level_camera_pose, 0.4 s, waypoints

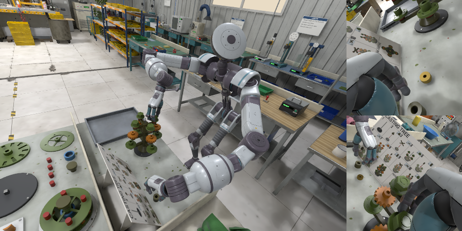R -45 618 848, -1 100 -3, -49 -3 -87, 30, tips 21 33 153, 34 83 153, 9 83 153. L 11 820 448, -1 100 0, 77 1 -64, 42, tips 21 -27 153, 33 -89 154, 9 -89 154. Base. Camera 1643, 7 57 82, 99 -12 0
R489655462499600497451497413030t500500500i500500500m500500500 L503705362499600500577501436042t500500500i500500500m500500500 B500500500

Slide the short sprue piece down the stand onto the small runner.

R488655462500600497451498413015t502528491i498487496m500487496 L504715363499600501577501436042t500501500i500499500
